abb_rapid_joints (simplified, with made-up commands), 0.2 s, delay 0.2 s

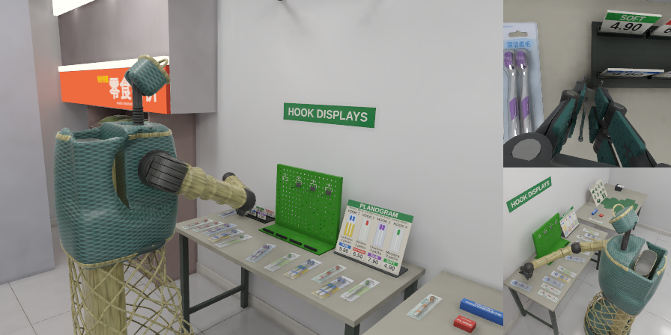R joints 64 -11 101 60 40 87 79, 811 333 38, 35 -6 -94, -17 -99 0, 17. Torso joints 694. Base. Camera -499 -1481 798, 59 78 -21, 80 -60 2
MoveAbsJ [64.0,-11.0,101.3,60.3,39.7,86.7,78.8], v10, fine, tool0;
g_MoveTo 17.0;
Set_torso [694.4];
Set_base [0.0,0.0,0.0];

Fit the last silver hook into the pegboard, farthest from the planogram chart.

MoveAbsJ [63.9,-9.3,95.6,67.8,30.2,86.6,87.3], v150, fine, tool0;
g_MoveTo 38.0;
